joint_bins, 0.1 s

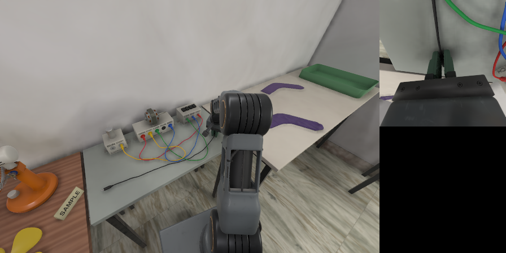R joints 23 27 102 -4 46 29, 495 -197 16, 7 -8 -99, 76 64 0, 10. Torso joints 336. Base. Camera 18 137 589, 68 -26 -68, -36 -93 0

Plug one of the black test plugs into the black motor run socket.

128 127 128 128 129 128 0 128 128 128 128
